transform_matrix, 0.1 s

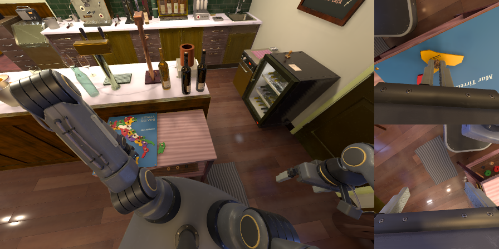R 236 -330 287, 0 0 -100, 0 100 0, 110. L 208 408 36, 0 0 -100, 10 100 0, 10. Base. Camera 41 21 766, 57 16 -81, 28 -96 0
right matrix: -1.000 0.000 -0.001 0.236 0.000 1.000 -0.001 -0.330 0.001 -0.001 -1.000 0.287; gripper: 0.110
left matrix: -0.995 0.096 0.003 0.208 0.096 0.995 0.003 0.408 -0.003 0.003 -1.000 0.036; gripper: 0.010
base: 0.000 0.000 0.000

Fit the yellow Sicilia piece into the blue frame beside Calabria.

right matrix: -1.000 0.000 -0.002 0.236 0.000 1.000 0.000 -0.330 0.002 0.000 -1.000 0.287
left matrix: -0.995 0.095 0.002 0.209 0.095 0.995 0.003 0.408 -0.002 0.003 -1.000 0.035; gripper: 0.025
